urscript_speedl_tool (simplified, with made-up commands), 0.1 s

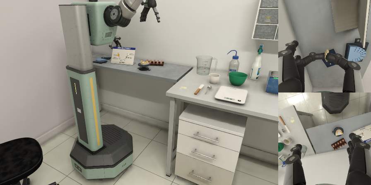R 83 123 1576, 1 100 0, -75 1 66, 126, tips 0 -75 145, 23 74 147, 0 74 147, -23 74 147. L -267 447 2098, 1 100 2, -63 2 -78, 1, tips 0 12 129, 23 -77 145, 0 -7 130, -23 -78 145. Base. Camera 1350, -1 41 91, 100 1 0

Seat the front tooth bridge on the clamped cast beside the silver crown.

right: speedl(in_tool([0.000, 0.000, 0.000, 0.00, 0.00, 0.00]), a=5)
right: rq_move(0)
right: set_thumb([0.000, 0.000, 0.000])
right: set_index([0.000, 0.000, 0.000])
right: set_middle([0.000, 0.000, 0.000])
right: set_ring([0.000, 0.000, 0.000])
left: speedl(in_tool([0.187, -0.070, -0.117, -0.06, 0.04, 1.31]), a=5)
left: rq_move(254)
left: set_thumb([0.000, 0.000, 0.000])
left: set_index([0.000, 0.000, 0.000])
left: set_middle([0.000, 0.000, 0.000])
left: set_ring([0.000, 0.000, 0.000])
set_base([0.000, 0.000, 0.00])
